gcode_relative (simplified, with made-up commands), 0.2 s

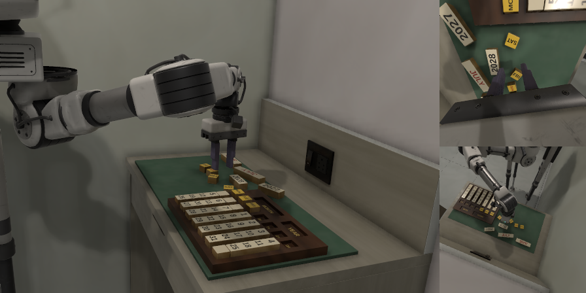R 662 36 74, 0 0 -100, -98 -19 0, 34. Camera 240 -971 437, 36 89 -28, 93 -36 5

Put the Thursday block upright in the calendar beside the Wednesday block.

G91 G1 X-0.1 Y53.8 Z-2.3 A0.1 B0.0 C3.0 S34.1
